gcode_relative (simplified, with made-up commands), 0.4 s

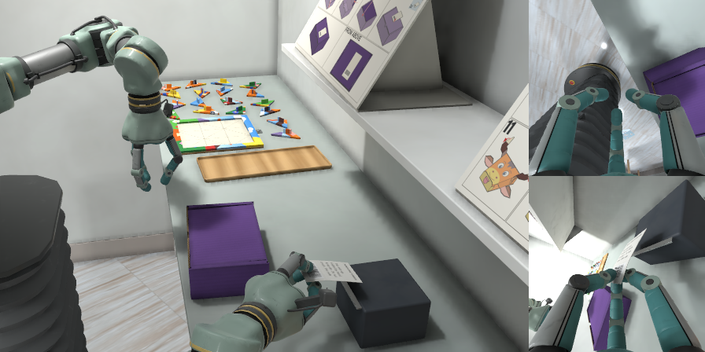R 597 -165 876, 65 75 -14, -10 -10 -99, 0, tips 0 -9 146, 6 3 146, -6 3 146. L 386 196 880, 0 1 -100, 100 0 0, 30, tips 0 23 146, 20 -11 147, -20 -12 146. Base. Camera 382 -833 1386, 20 87 -44, 98 -22 1

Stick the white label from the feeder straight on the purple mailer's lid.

T1 G91 G1 X-40.1 Y42.0 Z10.2 A1.9 B4.9 C-2.3 S0.0
T2 G91 G1 X37.5 Y-24.7 Z3.9 A-0.1 B-2.1 C-1.3 S29.7
